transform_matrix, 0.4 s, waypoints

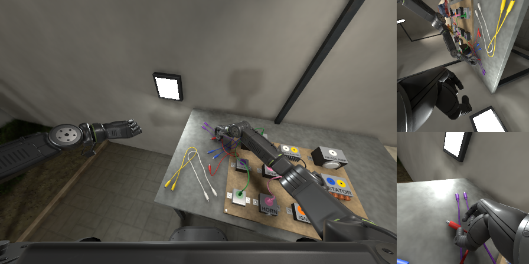R 609 -103 3, -7 32 -94, 98 22 0, 7, tips 15 25 91, 15 54 92, 5 37 62, -9 34 55, -18 33 50. L 491 260 220, 86 -13 -50, 15 99 0, 7, tips 14 -26 91, 15 -53 92, 5 -37 62, -8 -34 56, -18 -33 50. Base. Head 0 50. Camera 131 1 622, 64 0 -77, 0 -100 0
right matrix: -0.208 0.975 -0.071 0.609 0.921 0.220 0.321 -0.103 0.329 0.001 -0.944 0.003; gripper: 0.007; thumb: 0.015 0.025 0.091; index: 0.015 0.054 0.092; middle: 0.005 0.037 0.062; ring: -0.009 0.034 0.055; little: -0.018 0.033 0.050
left matrix: -0.491 0.149 0.858 0.491 0.076 0.989 -0.129 0.260 -0.868 0.002 -0.497 0.220; gripper: 0.007; thumb: 0.014 -0.026 0.091; index: 0.015 -0.053 0.092; middle: 0.005 -0.037 0.062; ring: -0.008 -0.034 0.056; little: -0.018 -0.033 0.050
base: 0.000 0.000 0.000
head: 0.001 0.873

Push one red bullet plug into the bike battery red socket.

right matrix: -0.196 0.978 -0.067 0.607 0.921 0.207 0.331 -0.097 0.338 0.003 -0.941 -0.016; middle: 0.005 0.037 0.063; ring: -0.009 0.033 0.055; little: -0.018 0.033 0.049
left matrix: -0.491 0.149 0.858 0.490 0.077 0.989 -0.128 0.259 -0.868 0.003 -0.497 0.221; thumb: 0.014 -0.025 0.091; index: 0.014 -0.054 0.092
head: -0.002 0.874
